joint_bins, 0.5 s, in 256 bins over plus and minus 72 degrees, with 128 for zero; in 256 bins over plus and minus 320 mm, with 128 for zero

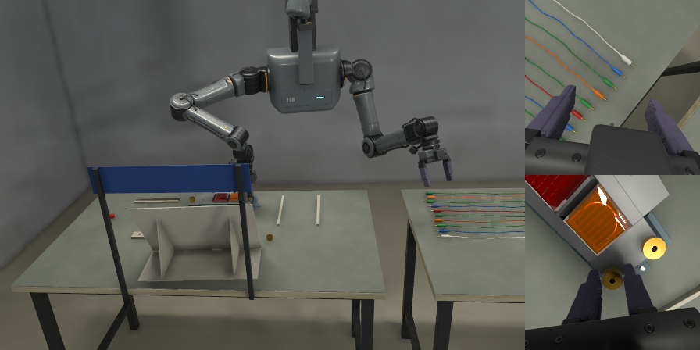R joints 75 65 -108 126 -68 -22 97, 307 -297 63, -1 0 -100, -78 63 1, 31. L joints 19 6 21 105 -6 -99 4, 553 435 187, 39 15 -91, 34 -94 0, 94. Torso joints 466. Base. Camera 2117 -220 958, -91 0 -40, 3 100 -7

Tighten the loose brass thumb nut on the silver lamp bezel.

133 128 122 129 131 128 23 83 128 128 128 128 128 128 128 255 128 128 128 128
